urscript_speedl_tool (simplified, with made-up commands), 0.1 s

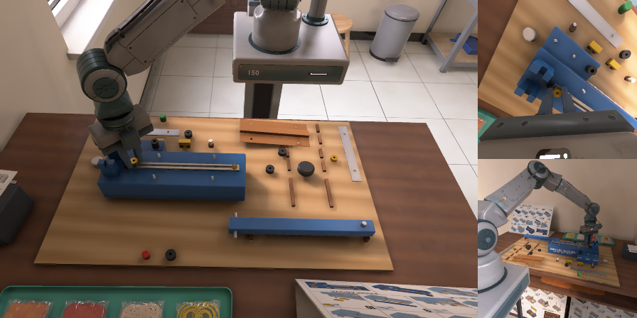R -222 548 441, 0 100 0, 75 0 66, 16. Base. Camera 646, 2 77 63, 100 -3 0

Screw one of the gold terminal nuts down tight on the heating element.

speedl(in_tool([0.000, 0.000, 0.000, 0.00, -0.02, 2.08]), a=5)
rq_move(237)
set_base([0.000, 0.000, 0.00])
